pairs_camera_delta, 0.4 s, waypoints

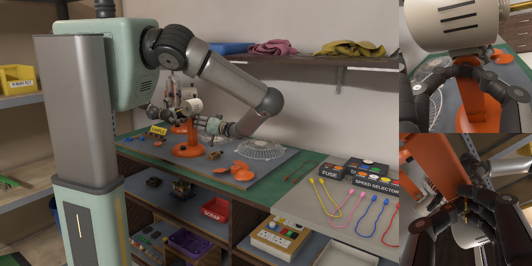R -11 -50 1494, -77 -18 61, -58 -17 -79, 0, tips 0 -9 144, 23 -2 142, 0 7 147, -23 7 147. L -64 -74 1538, 81 15 -57, -56 50 -66, 14, tips 0 17 144, 23 -87 142, 0 -15 146, -23 -87 142. Base. Camera 1369, -2 -95 -31

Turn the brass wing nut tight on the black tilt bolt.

R: position x=-5 y=-5 z=-8 rotation rx=-38.2 ry=-9.3 rz=+29.8 thumb thumb_x=+0 thumb_y=+17 thumb_z=-9 index index_x=+0 index_y=+0 index_z=+0 middle middle_x=+0 middle_y=-12 middle_z=-6 ring ring_x=+0 ring_y=-12 ring_z=-6 | L: position x=+0 y=+0 z=+0 rotation rx=+0.0 ry=-0.3 rz=-0.2 grip=-14 thumb thumb_x=+0 thumb_y=-27 thumb_z=-13 index index_x=+0 index_y=-2 index_z=-2 middle middle_x=+0 middle_y=+43 middle_z=-28 ring ring_x=+0 ring_y=-2 ring_z=-2 | base forward=+0 left=+0 turn_left=+0.0
